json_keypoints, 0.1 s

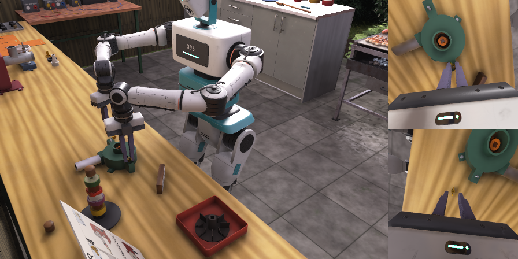R 492 -113 60, 0 0 -100, 99 14 0, 32. L 556 121 61, 0 0 -100, -95 31 0, 13. Base. Camera 1023 1011 792, -56 -63 -53, -75 66 0
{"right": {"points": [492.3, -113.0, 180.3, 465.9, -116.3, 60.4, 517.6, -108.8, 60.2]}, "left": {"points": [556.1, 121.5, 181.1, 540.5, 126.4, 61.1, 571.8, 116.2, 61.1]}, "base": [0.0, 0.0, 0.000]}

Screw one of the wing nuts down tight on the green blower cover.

{"left": {"points": [556.3, 121.4, 181.1, 548.3, 127.6, 61.1, 564.3, 114.8, 61.1]}}
